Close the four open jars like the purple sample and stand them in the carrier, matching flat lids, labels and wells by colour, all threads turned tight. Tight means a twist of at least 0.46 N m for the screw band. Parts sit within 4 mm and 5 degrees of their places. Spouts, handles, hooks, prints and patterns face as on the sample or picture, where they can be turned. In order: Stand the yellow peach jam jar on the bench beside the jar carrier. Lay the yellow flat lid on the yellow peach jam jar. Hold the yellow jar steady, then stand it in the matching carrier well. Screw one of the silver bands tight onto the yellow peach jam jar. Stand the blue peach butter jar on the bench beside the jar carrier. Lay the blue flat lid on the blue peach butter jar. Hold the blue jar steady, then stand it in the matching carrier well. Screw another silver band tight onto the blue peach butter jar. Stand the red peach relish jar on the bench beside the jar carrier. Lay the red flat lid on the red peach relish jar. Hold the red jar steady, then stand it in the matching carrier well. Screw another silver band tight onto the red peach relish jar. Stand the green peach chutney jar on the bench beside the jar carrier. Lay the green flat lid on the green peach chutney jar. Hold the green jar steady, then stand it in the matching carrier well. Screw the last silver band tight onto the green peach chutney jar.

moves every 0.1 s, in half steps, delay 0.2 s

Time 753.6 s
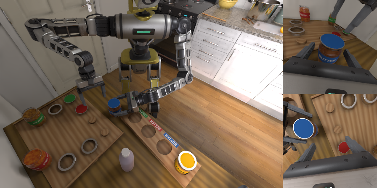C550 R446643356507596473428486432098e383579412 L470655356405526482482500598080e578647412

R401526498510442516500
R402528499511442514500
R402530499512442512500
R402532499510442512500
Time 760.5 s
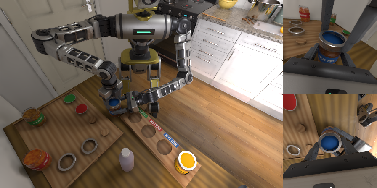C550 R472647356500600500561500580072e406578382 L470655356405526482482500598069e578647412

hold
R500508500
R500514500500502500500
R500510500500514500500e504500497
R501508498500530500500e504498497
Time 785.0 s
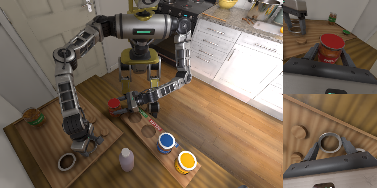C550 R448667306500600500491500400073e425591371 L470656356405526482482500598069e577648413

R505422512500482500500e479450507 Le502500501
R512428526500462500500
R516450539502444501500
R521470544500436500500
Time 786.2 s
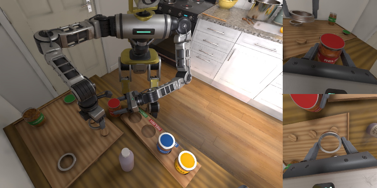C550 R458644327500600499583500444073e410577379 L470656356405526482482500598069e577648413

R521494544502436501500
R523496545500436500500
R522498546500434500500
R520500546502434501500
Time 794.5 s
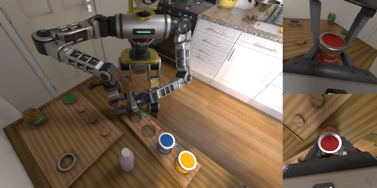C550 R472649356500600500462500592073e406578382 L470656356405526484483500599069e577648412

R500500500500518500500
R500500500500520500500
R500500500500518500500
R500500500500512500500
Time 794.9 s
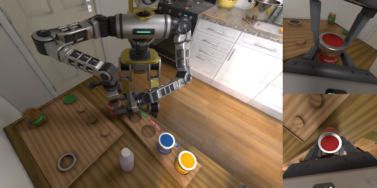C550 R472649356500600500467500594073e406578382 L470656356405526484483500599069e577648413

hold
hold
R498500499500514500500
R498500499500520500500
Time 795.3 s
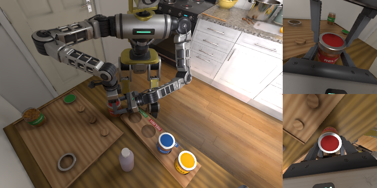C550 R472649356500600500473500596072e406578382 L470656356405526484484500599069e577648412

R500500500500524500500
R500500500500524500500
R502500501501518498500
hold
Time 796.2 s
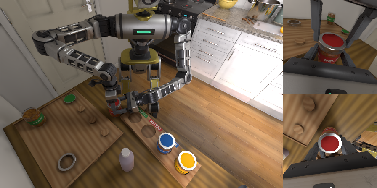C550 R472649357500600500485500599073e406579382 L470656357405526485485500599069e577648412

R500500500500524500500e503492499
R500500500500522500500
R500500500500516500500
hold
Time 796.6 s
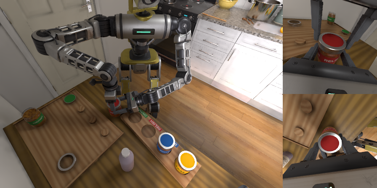C550 R472649357500600500496500600073e406578382 L470656356405526484484500599069e577648412

hold
R500500500500498500525
hold
hold
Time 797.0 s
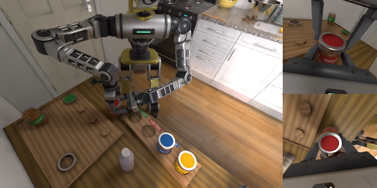C550 R472649356500600500500500600073e406578382 L470656356405526484483500599069e577648412

hold
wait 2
R500500500500498500500
R500500500500488500500
R500500500500474500500
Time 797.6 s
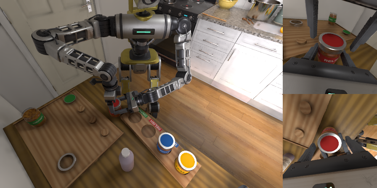C550 R472649356500600500499500600098e406578382 L470656356405526482481500598069e577648413

R500500500500448500500
R500500500500426500500
R500500500500410500500
R500500500500404500500e500496500
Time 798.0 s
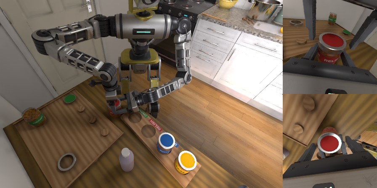C550 R472649356500600500478500598098e406578382 L470656356405526482481500598069e577648413

R500500500500400500500
R500500500500400500500
R500500500500406500500
R500500500500416500500
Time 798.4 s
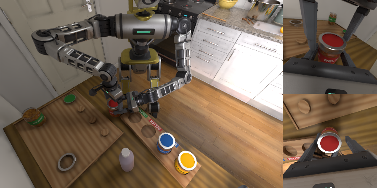C550 R472649356500600500421500561098e406578382 L470656356405526482481500598069e577648413

R500500500500436500500
R500500500500460500500e500496500
R500500500500480500500
hold
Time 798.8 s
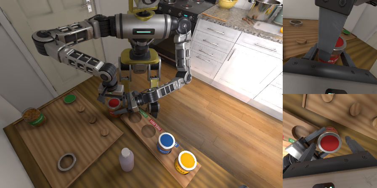C550 R472649356500600500400500505098e406579382 L470656356405526482481500598069e577648413

hold
R500500500500502500469
hold
hold
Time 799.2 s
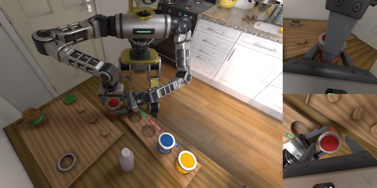C550 R472649356500600500400500496098e406578382 L470656356405526482481500598069e577648413

hold
hold
R498500499500500500493
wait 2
R500500500500508500500
R500500500500514500500
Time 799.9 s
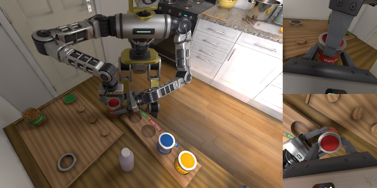C550 R472649356500600500400500496073e406578382 L470656356405526482481500598069e577648413

R498500499500520500500
R498500499500520500500
R500500500500514500500
R500500500
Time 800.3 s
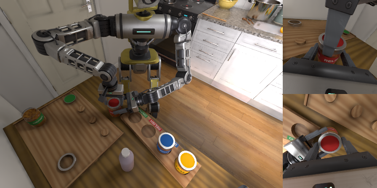C550 R472649356500600500400500505073e406578382 L470656356405526484483500599069e577648413

hold
hold
R500500500500514500500
R500500500500524500500
R500500500500528500500
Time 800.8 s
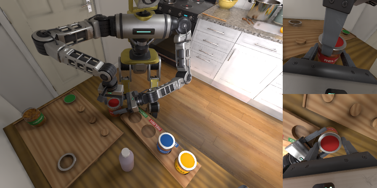C550 R472649356500600500400500508072e406578382 L470656356405526483483500598069e577648413

R498500499500530500500
R500500500500522500500
hold
R500500500
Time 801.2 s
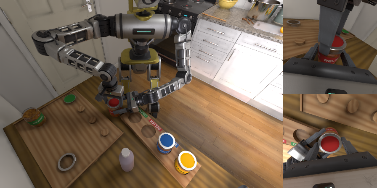C550 R472649356500600500403500522073e406579382 L470656357405526486485500599069e577647412

R500500500500508500500
hold
R500500500500508500525
hold
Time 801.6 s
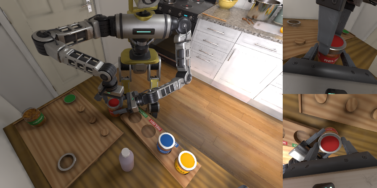C550 R472649356500600500403500525073e406579382 L470656357405526485485500599069e577647412

hold
hold
hold
hold
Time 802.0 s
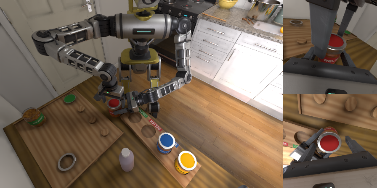C550 R472649356500600500404500528098e406579382 L470656356405526482481500598069e577648413

R500486500
R497470501
R481452497497502501500e488474514
R461448494496504504500
R438464490493508505500
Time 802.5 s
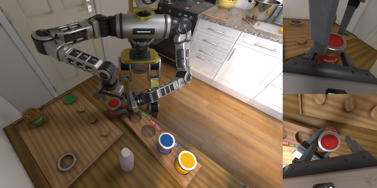C550 R472646356500600500404500528098e406577382 L470656356405526482481500598069e577648413

R421488488492510507500 L500498500
R413500486490512506500 L500486500
R411502485489512508500 L501472498
R411502485489512508500 L509446491500496500500
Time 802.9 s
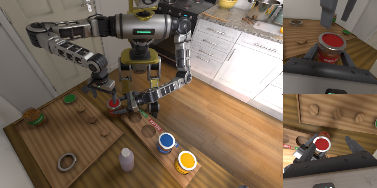C550 R459639355496600495406498533098e398574390 L470656356405526482481500598069e577648413

R411502485489510508500 L523434485501492498500e514488489
R411502485489512508500 L543448472501488498500
R413502486490512506500 L557476461501482498500
R413502486490512506500 L566494457501478498500
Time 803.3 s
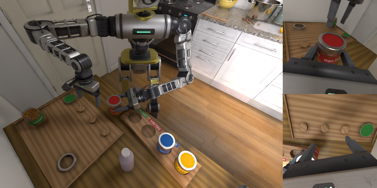C550 R440639352490599488409496542098e389577402 L473646354406528479479500598069e579646411

R411502485488512507500 L566496457501478498500
R411502485488510507500 L566498457501478498500
R413502486488510505500 L567500455500478500500
R413500486488512505500 L568500458498478499500
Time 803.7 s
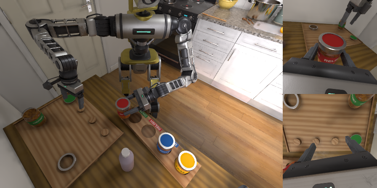C550 R421640349484597481414496550098e383580413 L486644346411530466465500594069e586645412

R413500486488512505500 L568502458497478501500
R411500485488510505500 L568502458498478504500
R411500485488510505500 L566504457498480504500
R413500486487512505500 L562504459496480503500
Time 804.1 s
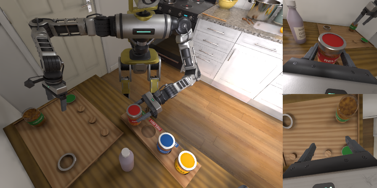C550 R402640346479594475418497557098e380583423 L500644336418530452450500587069e591644415

R419500487487510505500 L558504464496482503500
R437500491491508505500 L543502472498486504500
R459500493494506504500 L526502484498492504500
R479500497 L512500493499496502500
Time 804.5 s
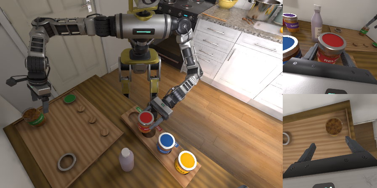C550 R384640343473591469423499563098e378585430 L513645327425527440438500578069e595644418

hold
hold
hold
hold
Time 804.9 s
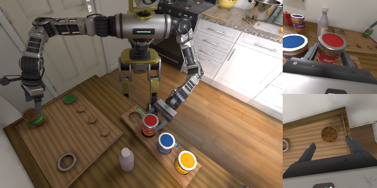C550 R378640342471590467424500566098e378585431 L517646325427526437435500576069e596644419

L500498500
R500502500 L500500500
R497508496 L500508500
R495518493 L499516502
R488536488 L499524502
R482552482 L500526500
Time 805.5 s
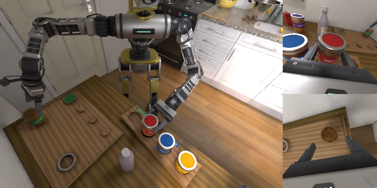C550 R378641342471590467424500566098e378585430 L517647325427526437435500576069e596644419

R481560480 L500526500
R483558480 L500520500
R487542485 L499514502
R491526491 L500506500
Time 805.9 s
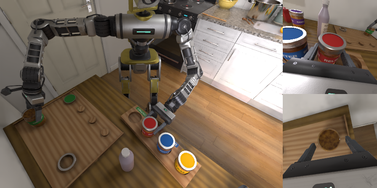C550 R374653338471590467424500566098e379585426 L517653325427526437435500576069e595645420

R496514496
R499508497
R499502497
hold
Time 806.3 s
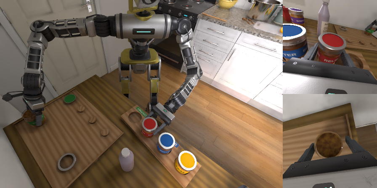C550 R373658336471590467424500565098e380586422 L517654325427526437435500576069e595645420

hold
R500500500500500500465
hold
hold
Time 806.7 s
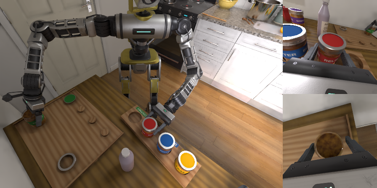C550 R372658336471590467424500565095e380586422 L517654325427526437435500576069e595645420

hold
hold
R500500500500500500492
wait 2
R500484500 L500502500500500500532
R505468503
R530448503498494499500
R559440511500488500500 L503498504
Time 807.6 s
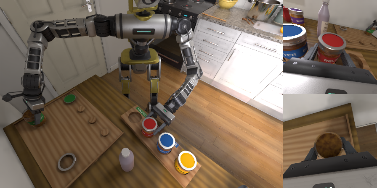C550 R372658336471590467424500566069e380586422 L517654325427526437435500576078e595645420

R585458517502482501500 L513496511
R604484520503478499500 L525494521
R614500523504476497500 L546490543
R616500524501474498500 L559486561
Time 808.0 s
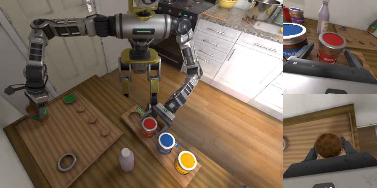C550 R383648338474590465419499559069e379585426 L518654325427526437435500576101e596645421

R616498524501474498500 L544486573501506498500
R614498523501476498500 L515490579502514496500
R612500522500476500500e511492459 L478496572502520496500e525484521
R614500523500476500500 L448502559504524497500
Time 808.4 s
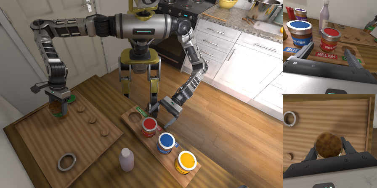C550 R408648343482591462410500543069e380585423 L528651337426527438436500577101e608641432

R614498523498476499500 L435504550504524497500
R612502526501476498500 L431504544501524498500
R611498524498476499500 L430502539500524500500
R614498523498476499500e543494426 L427502531500524500500
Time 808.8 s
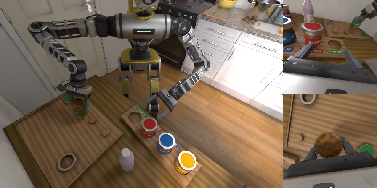C550 R432649347489591460404500527069e383584413 L520652351418530451449500586101e610640434

R614500523497476501500e551494418 L425502521499526502500
R609504523497476501500e559500420 L424502514500524504500
R590526520498480499500e559512431 L424502509500522504500
R569546514498486499500 L429500508498522504500
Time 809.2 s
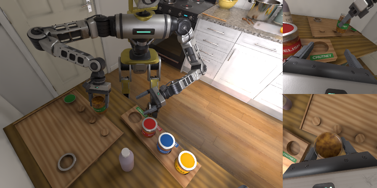C550 R457649352496590457400500509069e392583397 L504652358410530467465500594101e603643428

R537550507498492499500 L446500505498516504500
R513538504 L467500504499510502500
R499520502 L485500504
R497508501
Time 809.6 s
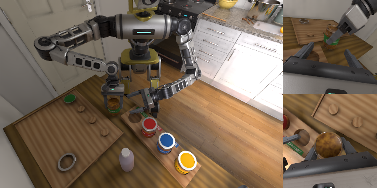C550 R472657355501590456400500498069e402588385 L490652359406527480480500598101e593646420

hold
hold
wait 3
R500504500500500500529
hold
